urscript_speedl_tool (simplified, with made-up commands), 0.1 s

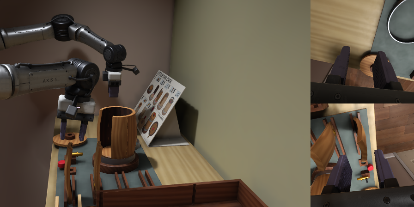R -210 333 831, -13 99 -4, -95 -14 -28, 40. L -164 338 1363, -3 99 13, 23 13 -96, 40. Base. Camera 548, 2 27 96, 100 -6 0

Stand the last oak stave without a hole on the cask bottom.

right: speedl(in_tool([0.006, 0.001, 0.003, 0.00, -0.03, 0.02]), a=5)
right: rq_move(147)
left: speedl(in_tool([0.000, 0.000, 0.000, 0.00, 0.00, 0.00]), a=5)
left: rq_move(147)
set_base([0.000, 0.000, 0.00])
